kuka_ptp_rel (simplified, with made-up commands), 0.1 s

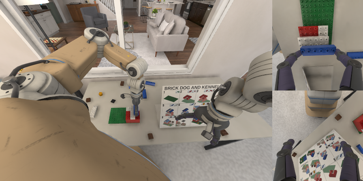R joints 115 -3 -106 95 -70 22 99, 345 -40 243, 0 0 -100, 0 100 0, 126, tips 0 -74 146, 0 74 147. L joints 95 40 -114 120 -70 -8 32, 316 267 113, 0 0 -100, 72 69 0, 88, tips 0 54 146, 0 -51 147. Torso joints 495. Base. Head 42 48. Camera 81 54 643, 49 45 -75, 67 -74 0

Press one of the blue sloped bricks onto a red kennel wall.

L: PTP_REL {A1 0.48, A2 -0.87, A3 0.50, A4 0.79, A5 -0.61, A6 0.45, A7 1.72}
L: GRIP(73.8)
